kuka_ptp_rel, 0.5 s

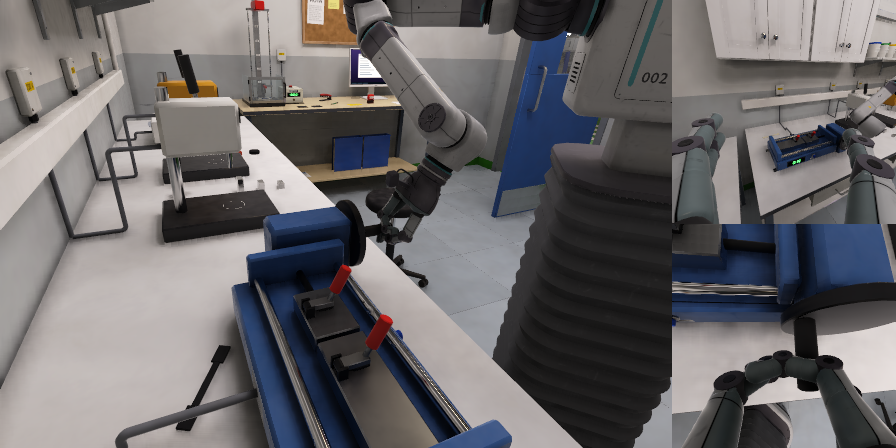R joints 40 94 -78 134 -146 74 11, 262 -461 970, 23 -44 -87, -70 -70 16, 0, tips 0 6 132, 12 -20 106, -12 21 149. L joints 12 38 -5 123 -79 53 -135, 442 96 1350, 38 -92 -7, -93 -38 -4, 126, tips 0 75 145, 12 -74 147, -12 -74 147. Torso joints 425. Camera 888 -318 1316, -83 -33 -44, -38 92 3

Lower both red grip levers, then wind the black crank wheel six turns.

R: PTP_REL {A1 -0.77, A2 15.29, A3 -8.38, A4 1.77, A5 -4.46, A6 -15.61, A7 -0.65}
R: SET_index({index_x 0.0, index_y 4.6, index_z 1.1})
L: PTP_REL {A1 0.16, A2 -0.06, A3 -0.39, A4 0.13, A5 -0.35, A6 -0.16, A7 0.21}
